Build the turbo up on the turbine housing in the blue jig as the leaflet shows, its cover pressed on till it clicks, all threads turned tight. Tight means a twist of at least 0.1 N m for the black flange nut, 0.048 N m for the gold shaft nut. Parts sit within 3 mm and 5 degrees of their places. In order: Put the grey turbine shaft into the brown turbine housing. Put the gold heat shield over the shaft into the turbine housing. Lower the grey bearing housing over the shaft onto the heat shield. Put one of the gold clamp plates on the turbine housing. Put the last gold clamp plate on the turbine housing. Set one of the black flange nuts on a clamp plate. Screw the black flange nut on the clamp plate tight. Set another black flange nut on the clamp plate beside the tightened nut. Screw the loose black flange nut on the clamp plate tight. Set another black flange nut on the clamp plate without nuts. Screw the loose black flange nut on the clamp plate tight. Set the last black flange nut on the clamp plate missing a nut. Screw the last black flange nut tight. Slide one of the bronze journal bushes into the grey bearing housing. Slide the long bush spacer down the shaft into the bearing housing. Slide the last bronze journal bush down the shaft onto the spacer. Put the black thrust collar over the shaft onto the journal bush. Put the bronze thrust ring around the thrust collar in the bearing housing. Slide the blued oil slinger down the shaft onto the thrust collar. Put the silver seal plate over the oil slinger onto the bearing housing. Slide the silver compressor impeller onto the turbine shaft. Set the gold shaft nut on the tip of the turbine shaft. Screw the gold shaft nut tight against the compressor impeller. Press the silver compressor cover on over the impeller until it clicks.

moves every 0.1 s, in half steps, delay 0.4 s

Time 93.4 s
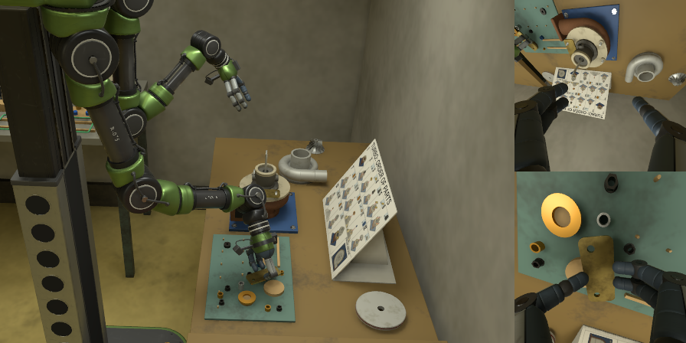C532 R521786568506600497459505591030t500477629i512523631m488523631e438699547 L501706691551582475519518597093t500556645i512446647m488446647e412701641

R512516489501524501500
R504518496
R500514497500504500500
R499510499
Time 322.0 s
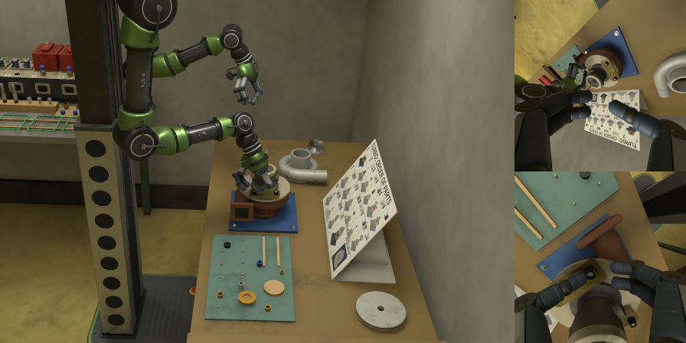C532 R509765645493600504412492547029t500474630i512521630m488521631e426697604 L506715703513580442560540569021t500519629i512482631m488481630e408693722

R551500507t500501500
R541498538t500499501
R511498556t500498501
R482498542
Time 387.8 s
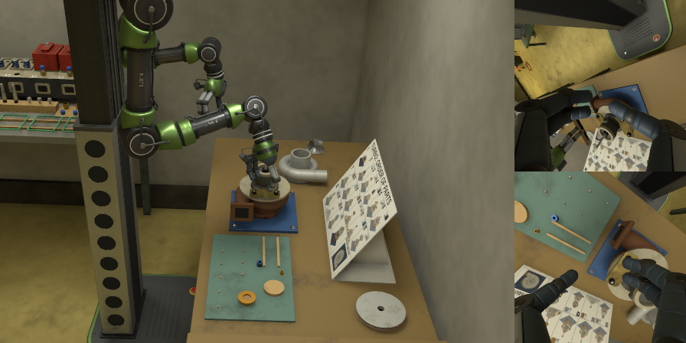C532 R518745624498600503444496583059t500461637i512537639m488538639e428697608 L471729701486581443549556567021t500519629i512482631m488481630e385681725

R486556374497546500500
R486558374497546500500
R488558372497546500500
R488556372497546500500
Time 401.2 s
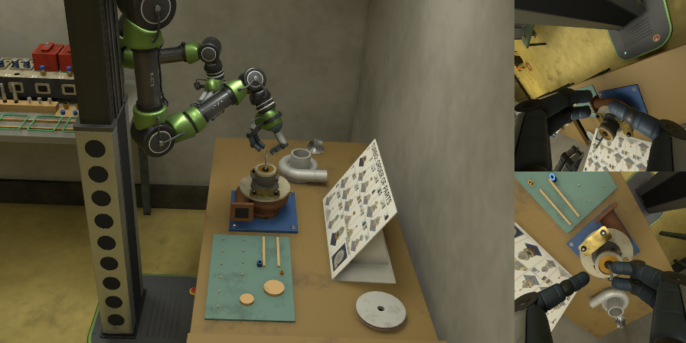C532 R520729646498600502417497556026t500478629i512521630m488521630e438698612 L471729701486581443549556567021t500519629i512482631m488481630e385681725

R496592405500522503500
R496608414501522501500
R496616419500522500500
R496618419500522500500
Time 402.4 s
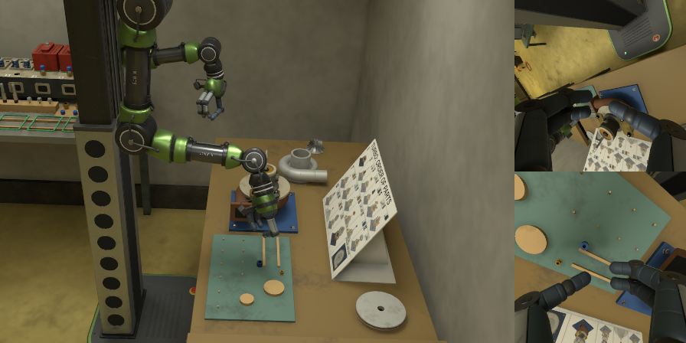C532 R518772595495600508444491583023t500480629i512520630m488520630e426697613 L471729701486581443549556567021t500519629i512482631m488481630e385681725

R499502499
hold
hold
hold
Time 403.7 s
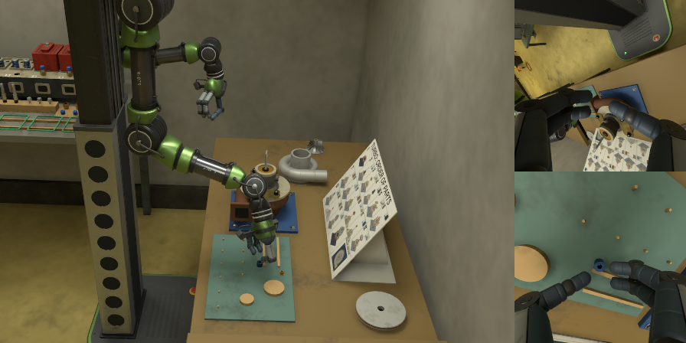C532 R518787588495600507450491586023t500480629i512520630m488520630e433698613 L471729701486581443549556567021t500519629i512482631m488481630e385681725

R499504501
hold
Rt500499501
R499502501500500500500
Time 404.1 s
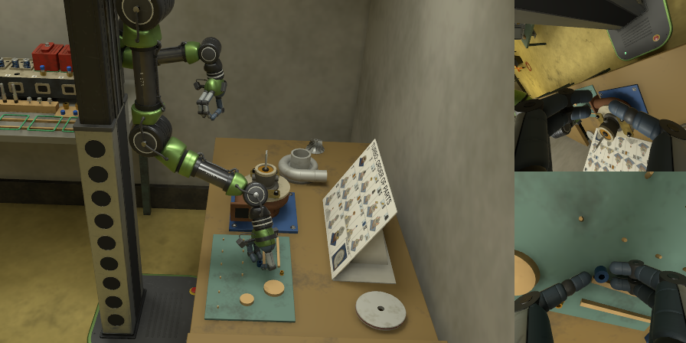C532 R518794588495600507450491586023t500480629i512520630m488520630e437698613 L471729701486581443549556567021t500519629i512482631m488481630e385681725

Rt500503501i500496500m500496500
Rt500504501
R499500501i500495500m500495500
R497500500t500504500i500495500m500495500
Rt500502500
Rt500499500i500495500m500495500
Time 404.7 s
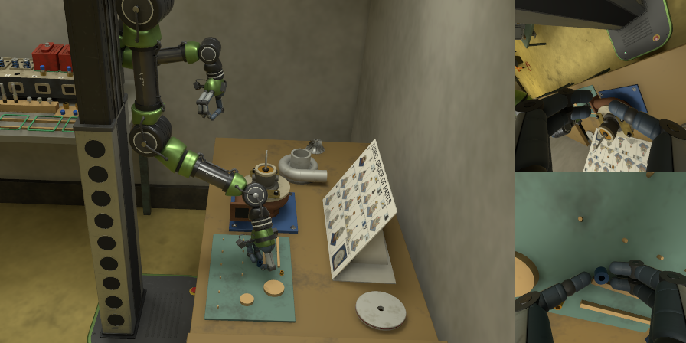C532 R518795588496600507450492586022t500480629i512519630m488519630e437698612 L471729701486581443549556567021t500519629i512482631m488481630e385681725

Ri500495500m500495500
Rt500499500m500495499
Ri500495500m500494499
Ri500500501m500494499
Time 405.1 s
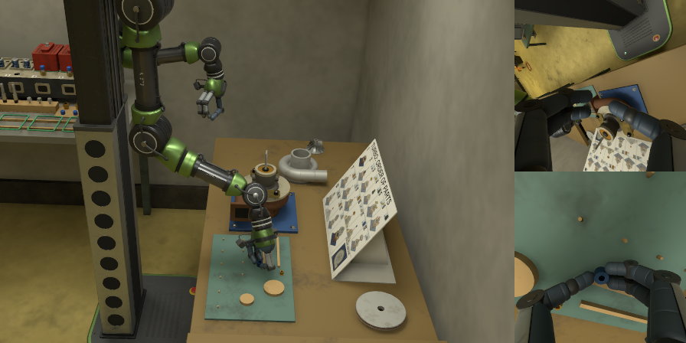C532 R518795588495600507450492586013t500484629i512514630m488515631e436698613 L471729701486581443549556567021t500519629i512482631m488481630e385681725

Ri500501500m500494499
Ri500499500m500498499
Rt500503499i500497498m500497498
Rt500504498i500496498m500496497
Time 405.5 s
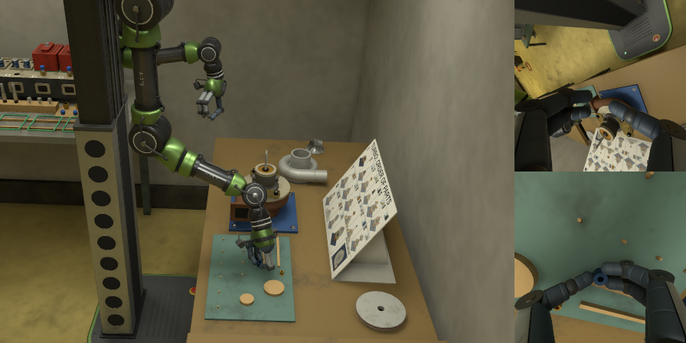C532 R518795588495600507450492586011t500483629i512509631m488513631e436698613 L471729701486581443549556567021t500519629i512482631m488481630e385681725

hold
R503498500
hold
Ri500498499
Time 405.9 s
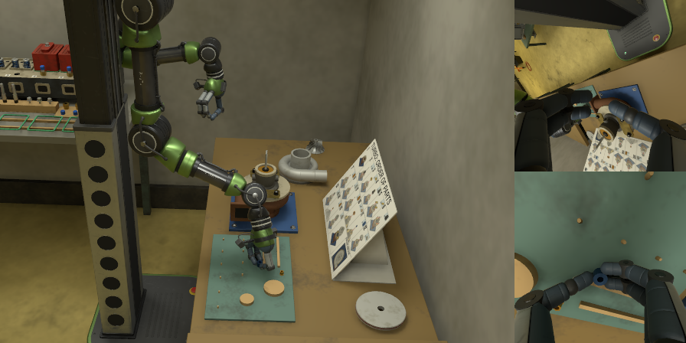C532 R518795588495600507450492586010t500483629i512509631m488512632e436698613 L471729701486581443549556567021t500519629i512482631m488481630e385681725

hold
hold
R501494499
R503488500
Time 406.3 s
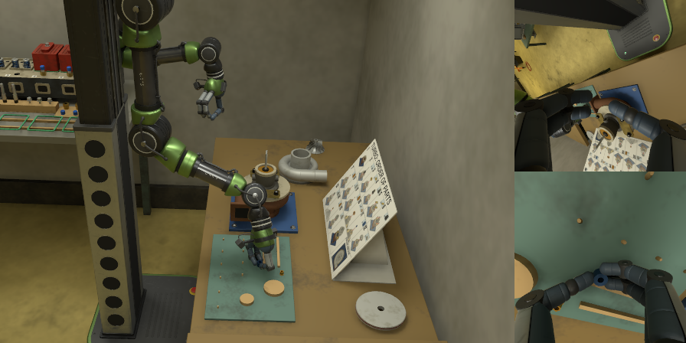C532 R518795588495600507450491586008t500484629i512508630m488512631e436698613 L471729701486581443549556567021t500519629i512482631m488481630e385681725

R504472504500498500500
R504454513500496500500
R506432533500486500500
R502416555500476500500
R503406582500466500500t500502500i500499500m500497498
R503402601501460499500t500502499m500496498
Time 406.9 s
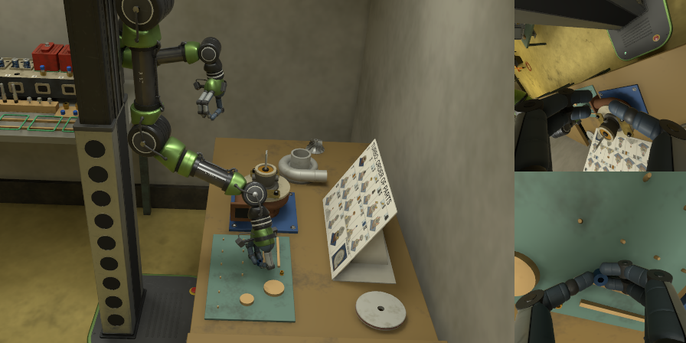C532 R518793588495600507450491586008t500484629i512508630m488512631e436698613 L471729701486581443549556567021t500519629i512482631m488481630e385681725

R505402611501454499500i500498500
R504402613503452500500t500503498i500498499
R504402613501452501500
R504402613501454501500
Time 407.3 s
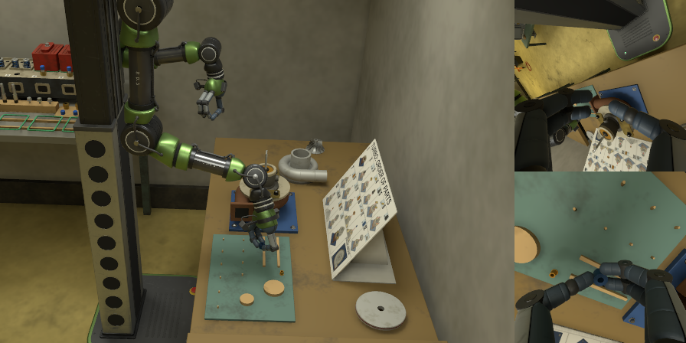C532 R519780596495600506440492579008t500484629i512508630m488511631e429698613 L471729701486581443549556567021t500519629i512482631m488481630e385681725

R504402613501454501500t500503499i500498499
R504400613501452501500
R504400613501452501500
R504400613503452500500
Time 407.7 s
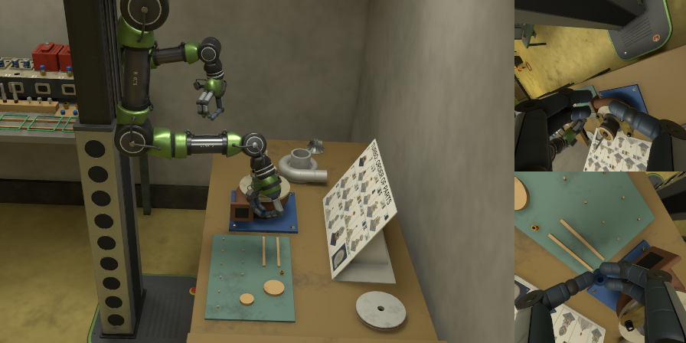C532 R520763615494600504420492560008t500484628i512508631m488511631e425697610 L471729701486581443549556567021t500519629i512482631m488481630e385682725

R506402612503454500500
R506406609503454500500
R505424596501460501500
R503446577501468501500
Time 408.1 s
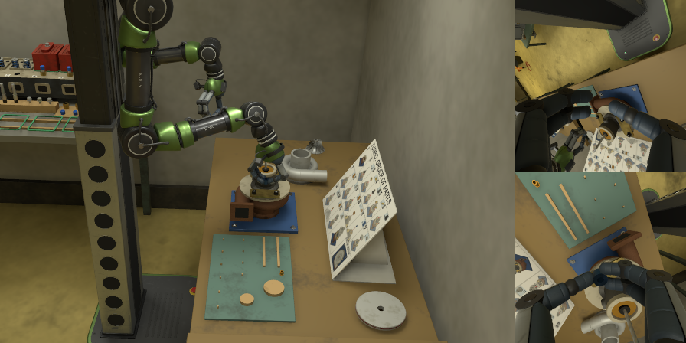C532 R521746635492600502407492535008t500484629i512508631m488511631e429697608 L471729701486581443549556567021t500519629i512482631m488481630e385681725

R501474548501480501500
R501492524t500502499i500499499m500497498
R498502507
hold
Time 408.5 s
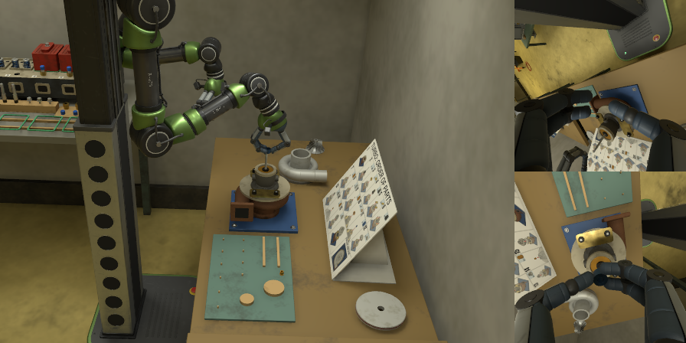C532 R522730653492600500401492509008t500484629i512508631m488511631e438698612 L471729701486581443549556567021t500519629i512482631m488481630e385681725

hold
hold
R499504499
R497508497
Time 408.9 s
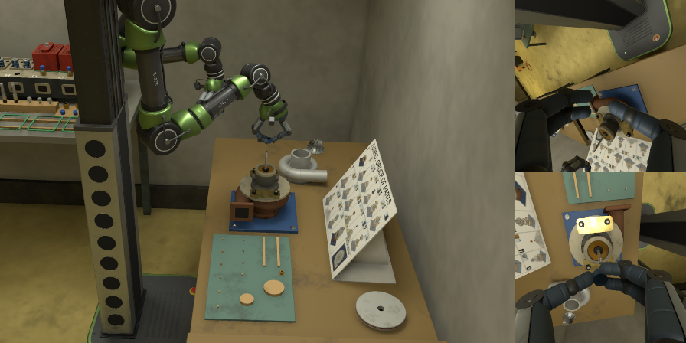C532 R522727660491600500400491500008t500484629i512508630m488511631e442698614 L471729701486581443549556567021t500519629i512482631m488481630e385681725

R494518497
R493524496500498500500
R493526498
R494526497
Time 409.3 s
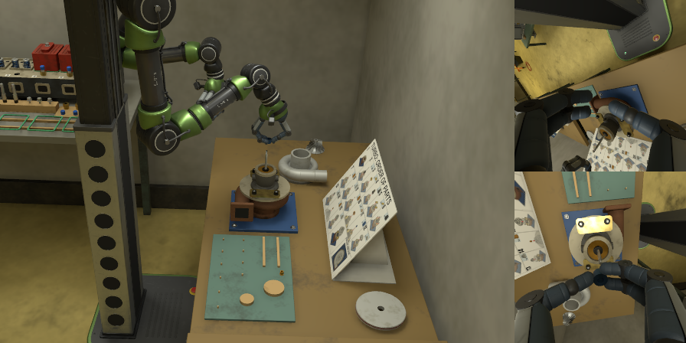C532 R522727660491600500400491500008t500484629i512508630m488511631e442698614 L471729701486581443549556567021t500519629i512482631m488481630e385681725

R496524498
R499522499
R499524499
R499526499
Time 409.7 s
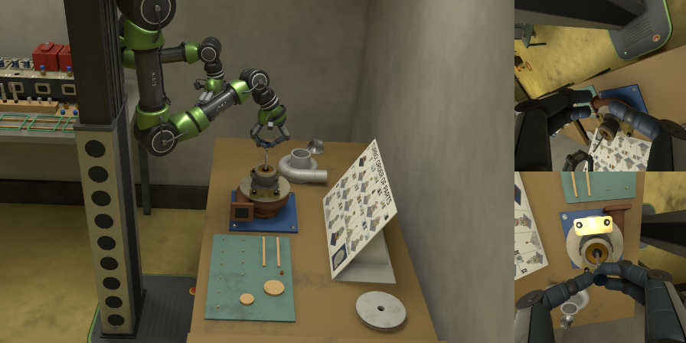C532 R521731659491600500400491499008t500484629i512508630m488511631e440698613 L471729701486581443549556567021t500519629i512482631m488481630e385681725

R497534500
R500542500
R499552499
R499556499
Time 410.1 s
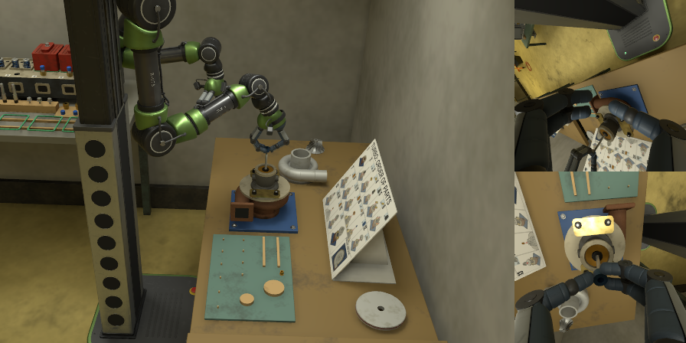C532 R521736659491600500400491499008t500484629i512508630m488511631e439698612 L471729701486581443549556567021t500519629i512482631m488481630e385681725

R499550499
R499542499
R499528499
R499516499
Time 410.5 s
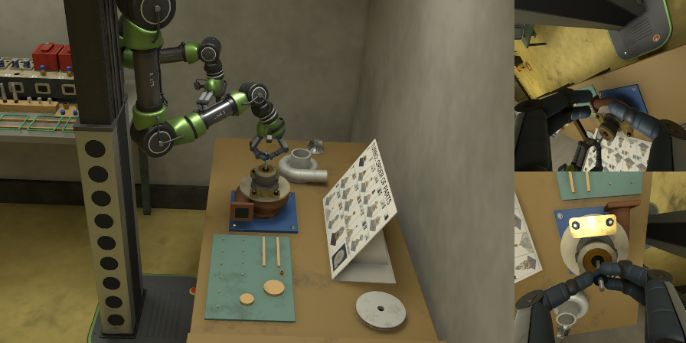C532 R521743659491600500400491499008t500484629i512508630m488511631e438698612 L471729701486581443549556567021t500519629i512482631m488481630e385681725

R500508500
hold
hold
hold
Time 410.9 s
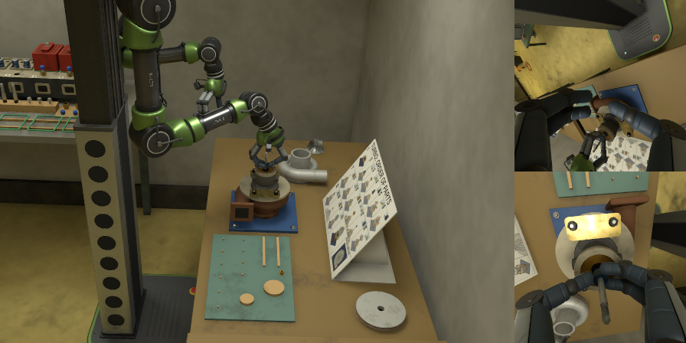C532 R521750659491600500400491499008t500484629i512508630m488511631e437698611 L471729701486581443549556567021t500519629i512482631m488481630e385681725

Rt500501500m500498499
Ri500499500m500499500
Rt500499500i500501500m500501500
Rt500498500i500502500m500502500
Rt500497500i500503500m500503500
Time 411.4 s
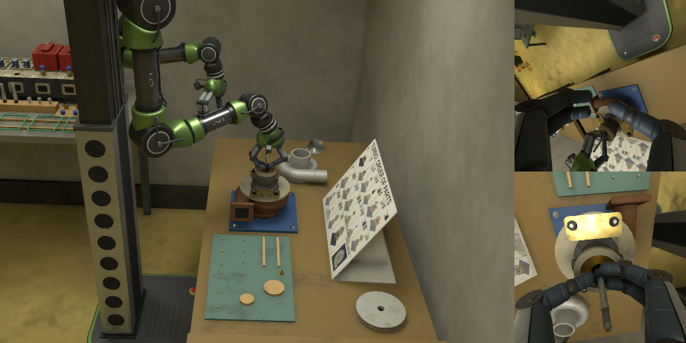C532 R521751659491600500400491499008t500484629i512508630m488511631e437698611 L471729701486581443549556567021t500519629i512482631m488481630e385681725

hold
Rt500500499
Rt500502500i500505500m500502500
Ri500505500m500502499
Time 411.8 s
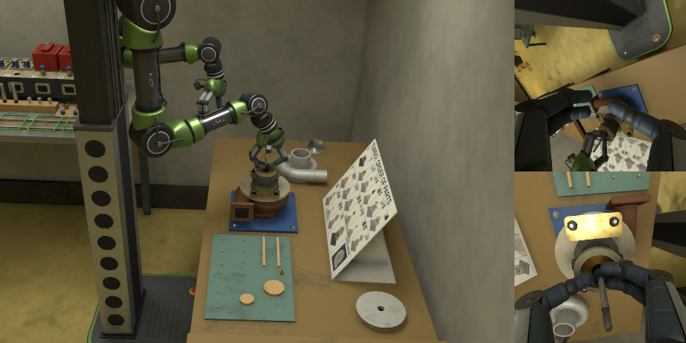C532 R521751659491600500400491499011t500483629i512509630m488513631e437698611 L471729701486581443549556567021t500519629i512482631m488481630e385681725

Rt500501501
hold
hold
R497498500
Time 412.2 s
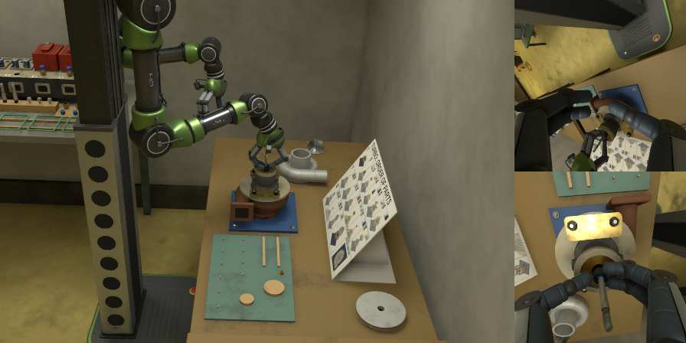C532 R521751659491600500400491499015t500482629i512513630m488515631e437698611 L471729701486581443549556567021t500519629i512482631m488481630e385681725

R497492500
R497482500
R499462499
R500442500
R500420500
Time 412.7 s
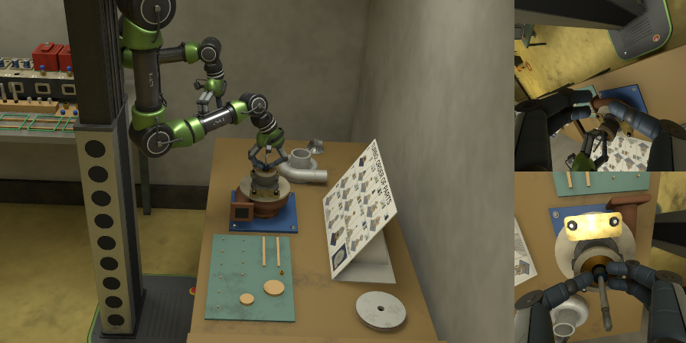C532 R521751659491600500400491499016t500483630i512516631m488516630e437698611 L471729701486581443549556567021t500519629i512482631m488481630e385681725

R500408500
R499416499
R499436499
R499464499
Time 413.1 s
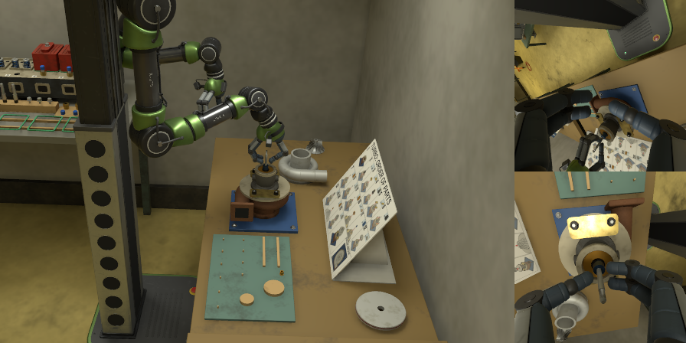C532 R521744659491600500400491499016t500483630i512516631m488516630e437698611 L471729701486581443549556567021t500519629i512482631m488481630e385681725

hold
hold
hold
Ri500501500
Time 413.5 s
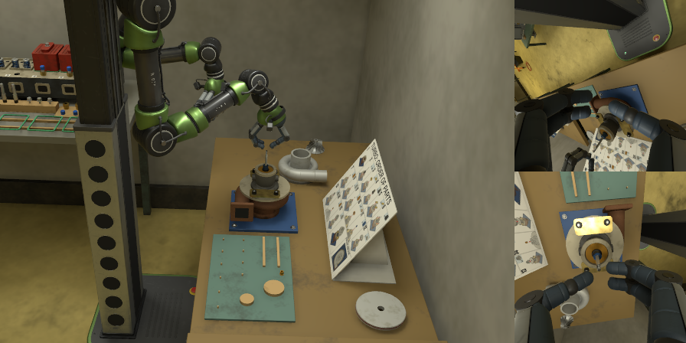C532 R521731659492600500400492499016t500483630i512516631m488516630e439698613 L471729701486581443549556567021t500519629i512482631m488481630e385681725

Rt500493506i500507506m500506506
Rt500475516i500524516m500524516
Rt500455517i500544517m500544517
Rt500453510i500549509m500550509
Rt500468502i500535501m500535501
Rt500482498i500518498m500518498
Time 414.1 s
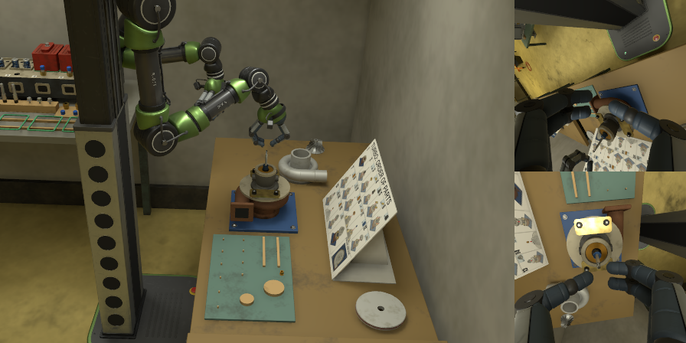C532 R521730659491600500400491499019t500482631i512517632m488517632e440698613 L471729701486581443549556567021t500519629i512482631m488481630e385681725

hold
hold
hold
B499494500
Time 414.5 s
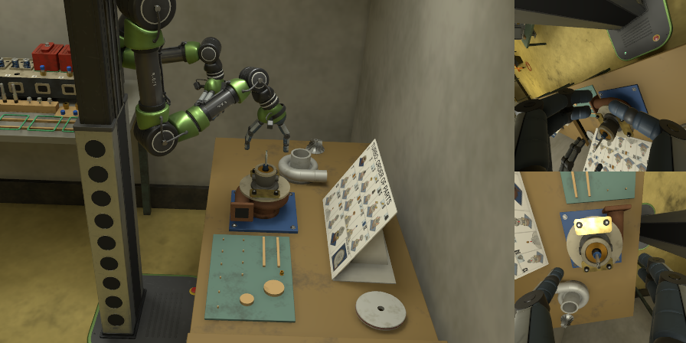C532 R521730659491600500400491499118t500432647i512567648m488568648e440698613 L471729701486581443549556567021t500519629i512482631m488481630e385681725

B498484500
B496472500
B495462500
B493452499
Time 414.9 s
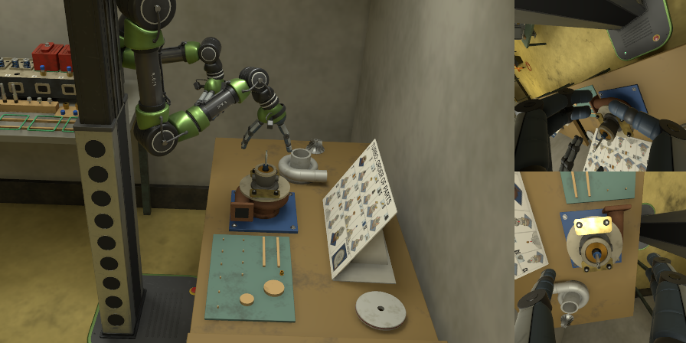C532 R521730659491600500400491499126t500425646i512574647m488574647e440698613 L471729701486581443549556567021t500519629i512482631m488481630e385681725

B492444499
B491438499
B491435500
B491434500
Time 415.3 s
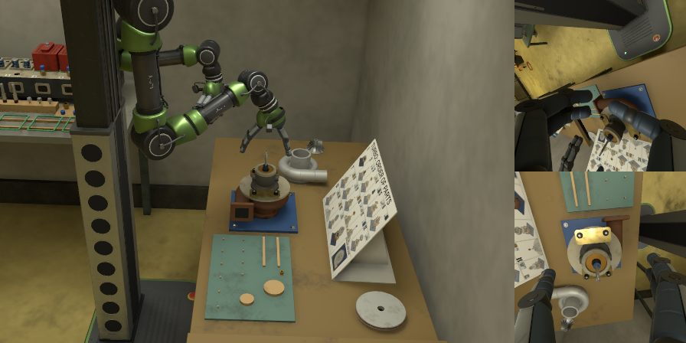C532 R520730650491600500400491499126t500425646i512574647m488574647e438698603 L470729692486580442549556566021t500519629i512482631m488481630e384682716

B491435500
B491438499
B492443499
B493450499
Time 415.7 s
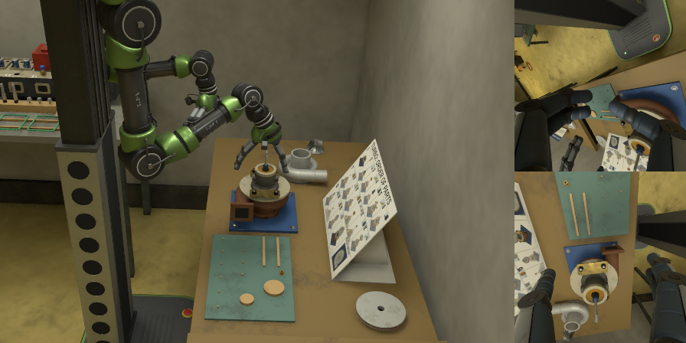C532 R516730624491600500400491500126t500425646i512574647m488574647e435698578 L467729666485581443549556567021t500519629i512482631m488481630e380682691

R498500504499500499500 B494458500
B495468500
B497479500
B499491500
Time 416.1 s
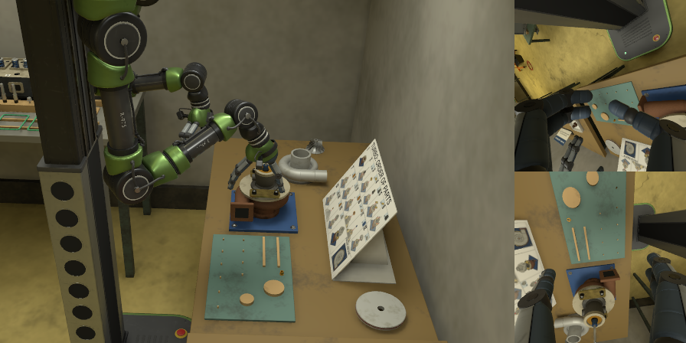C532 R513730597491600500400491500126t500425646i512574647m488574647e431698552 L463729639485581443549556567021t500519629i512482631m488481630e377681664

L500500508499500501500
hold
hold
hold
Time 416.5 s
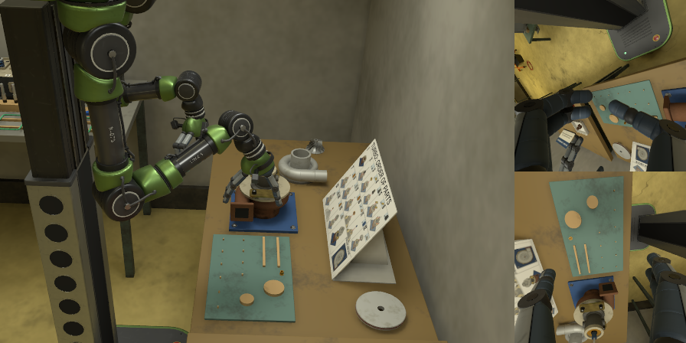C532 R510730582492600500400492500126t500425646i512574647m488574647e429698538 L461729624485581443550556567021t500519629i512482631m488481630e375681650

hold
hold
hold
hold
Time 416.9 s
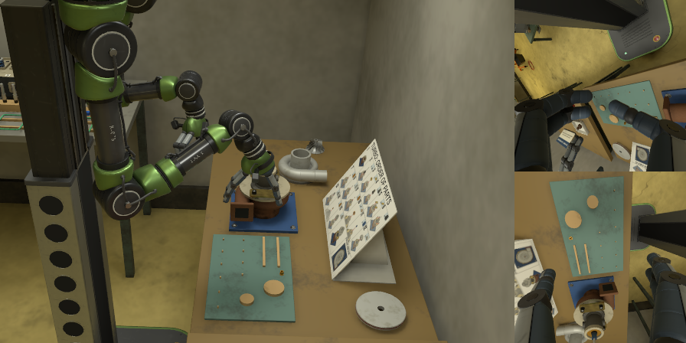C532 R511730584492600500400492500126t500425646i512574647m488574647e429698537 L461729626485580443549557566021t500519629i512482631m488481630e375682649

hold
hold
R500504500 L500506500
R499516499e500516500 L499516499e500516500
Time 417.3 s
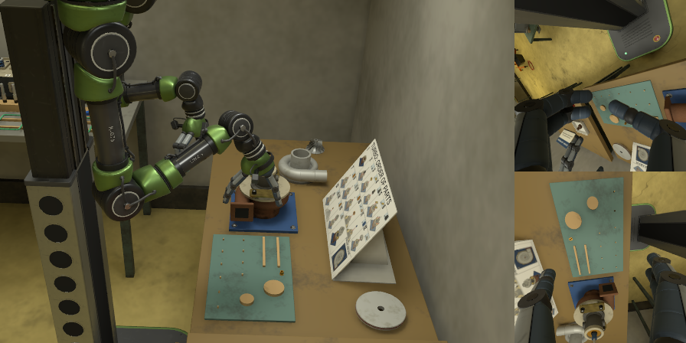C532 R510730583492600500400492500126t500425646i512574647m488574647e429698537 L461729625485581443549556566021t500519629i512482631m488481630e375682649

R499530499e500532500 L499530499e500532500
R499546499e500548500 L499544499e500546500
R499556499e499552499 L499556499e500550500
R500562500e497552497 L499562499e499552501
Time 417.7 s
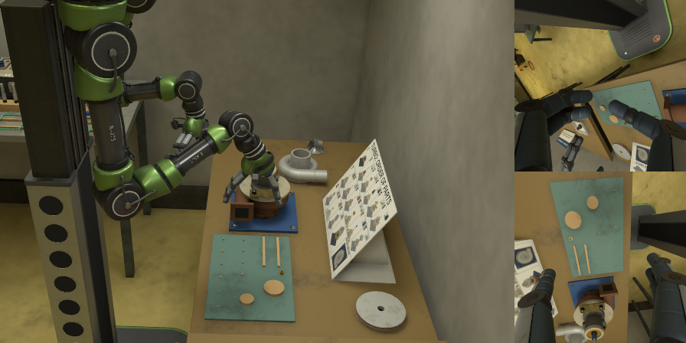C532 R511730583492600500400492500126t500425646i512574647m488574647e429698537 L461729625485581443549556566021t500519629i512482631m488481630e375682649

R499558499e499552499 L497558500e500552500
R497554500e500552500 L499554501e500552500
R497550500e500552500 L500550500e500552500
R497552500e500552500 L499552499e500552500
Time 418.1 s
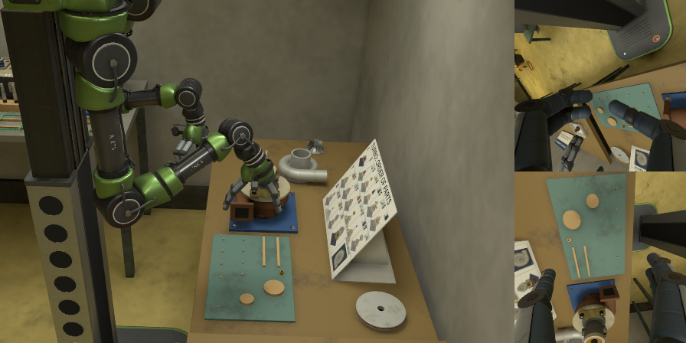C532 R511737583492600500400492500126t500425646i512574647m488574647e429704537 L461736625485581443549556566021t500519629i512482631m488481630e375688649

R499552499e500552500 L499552499e500552500
R499552499e500552500 L499552499e500552500
R500550500e500552500 L500550500e500552500
R500548500e500552500 L500550500e500552500
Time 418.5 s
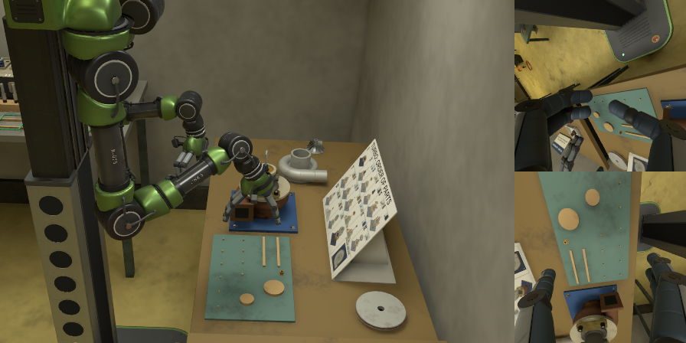C532 R510747583492600500400492500126t500425646i512574647m488574647e429714537 L461746625485581443549556566021t500519629i512482631m488481630e375697649

R500550500e500552500 L500550500e500552500
R499550499e500552500 L499550499e500552500
R499550499e500552500 L499550499e500552500
R499548499e500552500 L497548500e500552500
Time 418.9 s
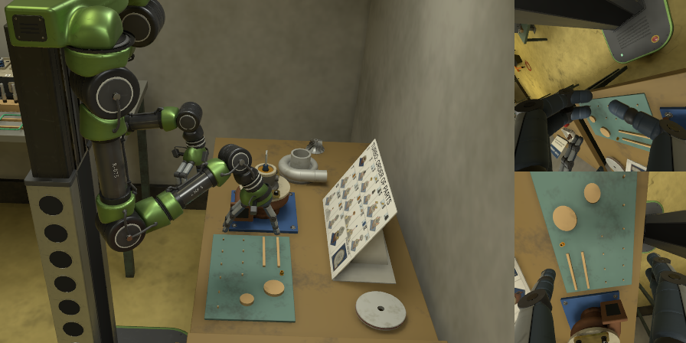C532 R510756583492600500400492500126t500425646i512574647m488574647e429723537 L461755625485581443549556566021t500519629i512482631m488481630e375706649

R499542499e501552501 L497542500e500552500
R500530500e503544503 L500530500e500544500
R500516500e503526503 L500516500e501528499
hold
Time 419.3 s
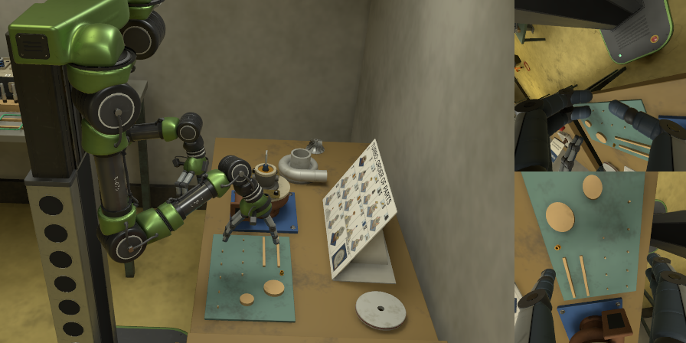C532 R511765583492600500400492500126t500425646i512574647m488574647e429732537 L461764625485581443549556566021t500519629i512482631m488481630e375715649

hold
hold
R514506501500502500500t500509500i500492500m500492500
R534510498500504497500t500512500i500488500m500488500
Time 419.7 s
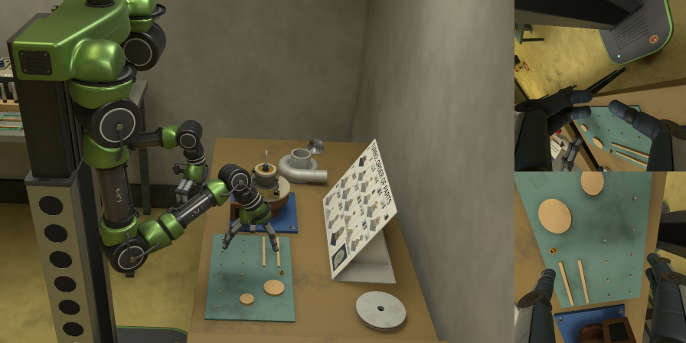C532 R511771583492600500400492500126t500425646i512574647m488574647e429739537 L461770625485581443549556566021t500519629i512482631m488481630e375723649

R569520498500508497500t500510499i500490499m500489499
R599526495500512494500t500509499i500491499m500490499
R624530489500514494500t500510499i500490499m500489499
R634528482499516493500t500511500i500489500m500488500
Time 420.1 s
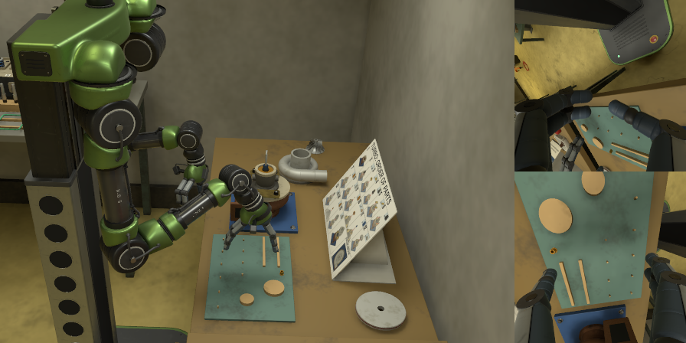C532 R512771583492600500400492500123t500429647i512569648m488569647e429739537 L461770625485581443549556566021t500519629i512482631m488481630e375723649

R637524471499516493500t500512500i500488500m500487500 L499500499
R636522464499516493500t500512500i500488500m500487500
R633518455499516493500t500511500i500489500m500495500
R632514448499516493500t500505500i500495500m500495500
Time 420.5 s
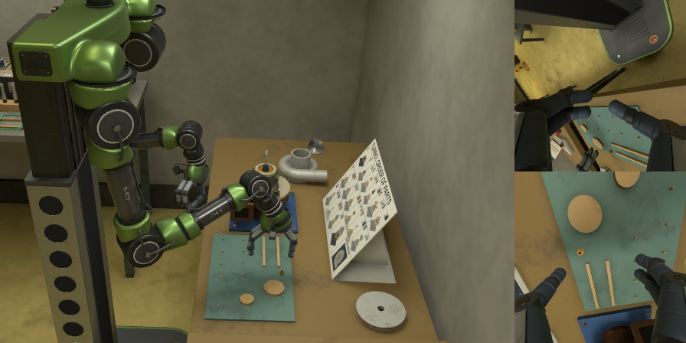C532 R529776582494600500400494507096t500443646i512556647m488555646e439739542 L461770625485581443549556566021t500519629i512482631m488481630e375723649

R630508440499516490500t500501500i500499500m500498500
R626504432499516490500t500504500i500497500m500494500
R622500425497516491500t500502500i500498500m500498500
R615498418499514493500t500504500i500497500m500498500
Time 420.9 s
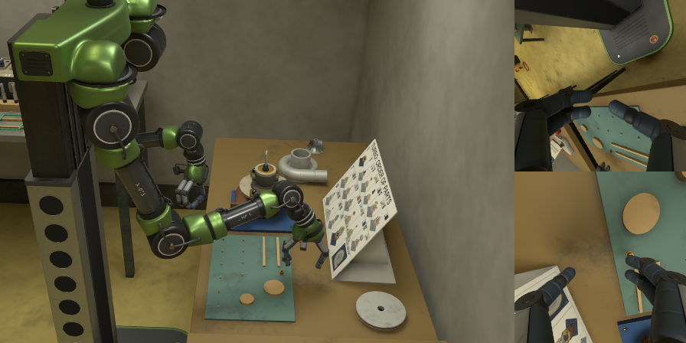C532 R553780576497600500401497517070t500456646i512543647m488543646e455735547 L461770625485581443549556566021t500519629i512482631m488481630e375723649

R608494413499514493500t500499500i500499500m500501500
R597492413499514493500t500499500
R575490428t500499500i500501500
R550492448499508496500
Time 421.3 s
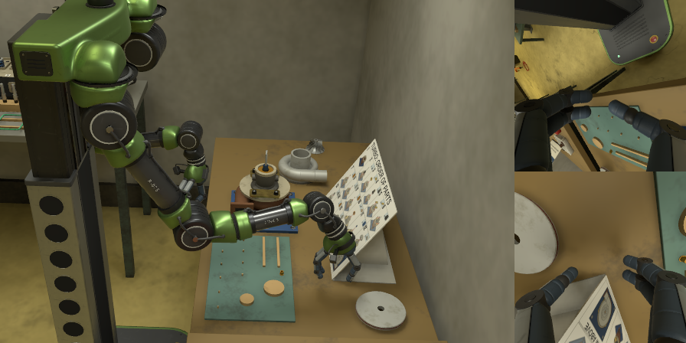C532 R575781564501600499403501526064t500459646i512540647m488539646e471728548 L461770625485581443549556566021t500519629i512482631m488481630e375723649

R525494471
hold
hold
hold
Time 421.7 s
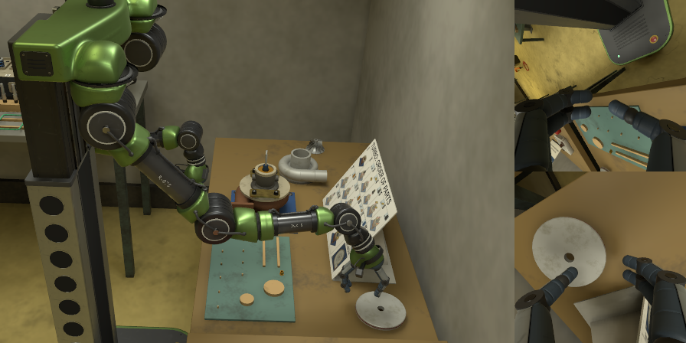C532 R591780550504600498406504533064t500459646i512540647m488540646e486719545 L461770625485581443549556566021t500519629i512482631m488481630e375723649

R499508501
R499518501
R499534501
R499544501501500499500
R499548501
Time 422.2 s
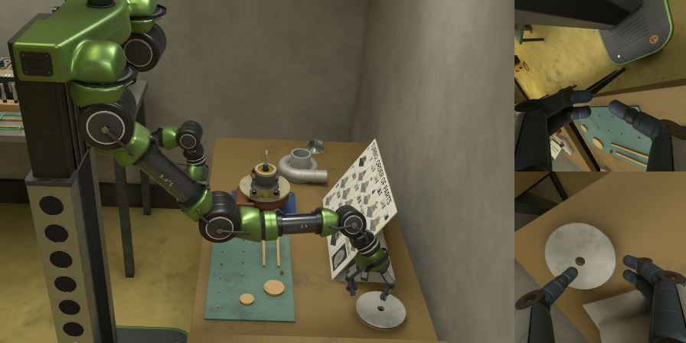C532 R593780547505600498406505534065t500459646i512540647m488540646e488717544 L461770625485581443549556566021t500519629i512482631m488481630e375723649

R497544500
R497532500
R497522500
hold
